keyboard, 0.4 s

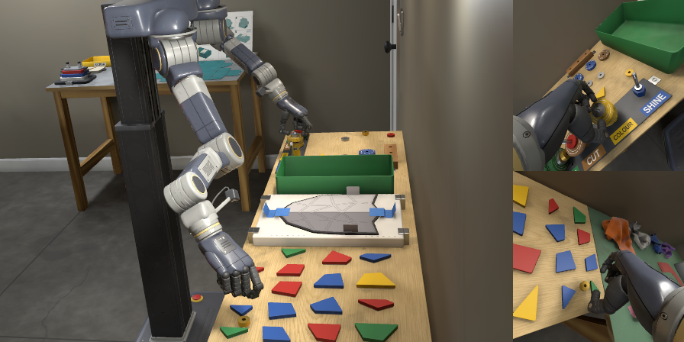R -92 702 1068, 0 100 0, 73 0 -69, 24, tips 16 20 106, 17 74 108, 6 44 74, -10 40 66, -22 39 60. L 77 696 2003, -4 100 -8, -92 0 40, 24, tips 16 -19 107, 17 -74 107, 6 -43 70, -10 -40 61, -21 -39 55. Base. Camera 775, -3 38 93, 100 8 0

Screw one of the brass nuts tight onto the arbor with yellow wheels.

L> d3 r21 s8 q2 middle 0 0 2 little 0 0 2
